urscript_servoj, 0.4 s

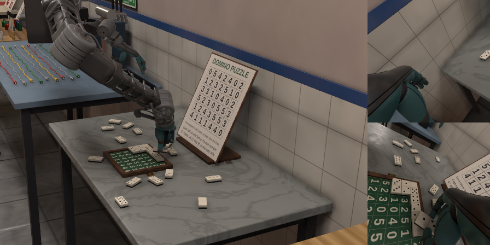R joints 22 78 -62 103 106 -38 -73, 362 -357 47, -2 -6 -100, 28 96 -6, 11, tips 18 29 107, 17 64 109, 6 45 62, -10 42 56. L joints -58 42 24 144 26 -53 26, 295 352 155, 0 0 -100, -100 0 0, 96, tips 15 12 123, 21 -106 124, 4 -106 125, -13 -107 122. Torso joints 426. Camera 166 -2021 755, 15 93 -34, 99 -15 2
servoj([0.3835, 1.3604, -1.0803, 1.7929, 1.8543, -0.6548, -1.2729]) # right
rq_move(226) # right
set_thumb([0.018, 0.029, 0.107]) # right
set_index([0.017, 0.064, 0.109]) # right
set_middle([0.006, 0.045, 0.062]) # right
set_ring([-0.010, 0.042, 0.056]) # right
servoj([-1.0073, 0.7245, 0.4161, 2.5092, 0.4580, -0.9254, 0.4612]) # left
rq_move(0) # left
set_thumb([0.015, 0.012, 0.123]) # left
set_index([0.021, -0.106, 0.124]) # left
set_middle([0.004, -0.106, 0.125]) # left
set_ring([-0.013, -0.107, 0.122]) # left
set_torso([0.426])

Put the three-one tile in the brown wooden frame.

servoj([0.4038, 1.3017, -1.1278, 1.8714, 1.7685, -0.8953, -1.5825]) # right
rq_move(255) # right
set_thumb([0.018, 0.034, 0.104]) # right
set_index([0.019, 0.057, 0.106]) # right
servoj([-1.0067, 0.7246, 0.4157, 2.5100, 0.4576, -0.9263, 0.4619]) # left
